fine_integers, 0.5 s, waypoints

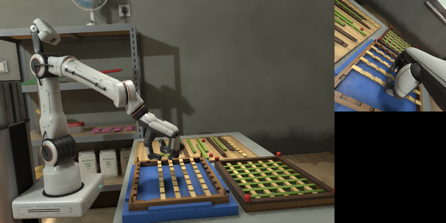R 520 -132 853, -2 2 -100, 99 10 -2, 8, tips 24 45 155, 25 89 157, 9 61 100, -14 58 88, -31 56 79. Base. Camera 593 -1077 1171, -6 99 -14, 100 5 -6
51975,-13240,85309,-20858,-23107,-6,849,2436,4521,15473,2480,8884,15690,895,6116,10001,-1356,5795,8765,-3136,5644,7888,0,0,0

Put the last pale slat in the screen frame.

60910,3196,87604,-20494,-23306,333,4447,2249,2122,17573,2142,11402,17819,895,6184,10515,-1400,5666,9402,-3074,5619,8393,-2,-1,-5
